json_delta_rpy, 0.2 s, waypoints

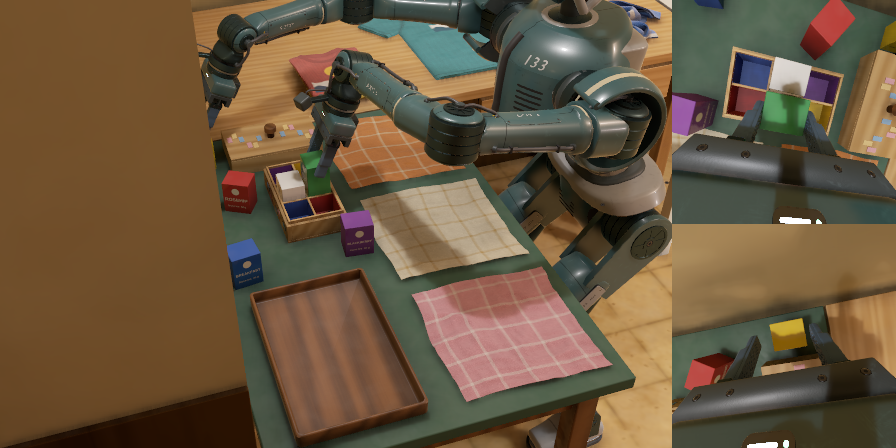R 702 -265 111, 47 0 -88, 2 -100 1, 69. L 509 -52 105, 38 0 -92, 0 -100 0, 54. Base. Camera 834 1271 1062, -20 -75 -63, -96 29 -3

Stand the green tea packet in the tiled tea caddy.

{"right": {"position": {"x": 0.0, "y": 0.0, "z": -0.1}}, "left": {"position": {"x": 0.0, "y": 0.0, "z": -6.0}, "grip": 0.47}, "base": {"forward": -0.2, "left": 0.1, "turn_left": 0.0}}
